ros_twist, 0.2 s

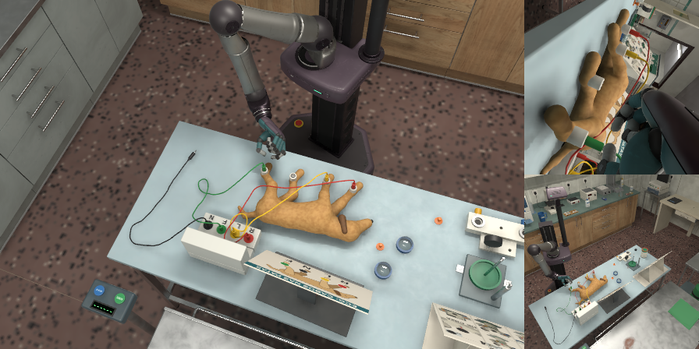R 435 81 90, 90 29 -32, -31 95 0, 8, tips 17 31 106, 18 63 108, 7 43 74, -10 41 66, -22 40 59. Camera 1026 688 1547, -32 -35 -88, -64 77 -7

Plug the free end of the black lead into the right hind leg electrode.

twist: {linear: {x: 0.003, y: -0.010, z: 0.007}, angular: {x: 0.00, y: 0.00, z: 0.00}}
gripper: {position: 0.008}
thumb: {thumb_x: 0.000, thumb_y: 0.000, thumb_z: 0.000}
index: {index_x: 0.000, index_y: 0.000, index_z: 0.000}
middle: {middle_x: 0.000, middle_y: 0.000, middle_z: 0.000}
ring: {ring_x: 0.000, ring_y: 0.000, ring_z: 0.000}
little: {little_x: 0.000, little_y: 0.000, little_z: 0.000}
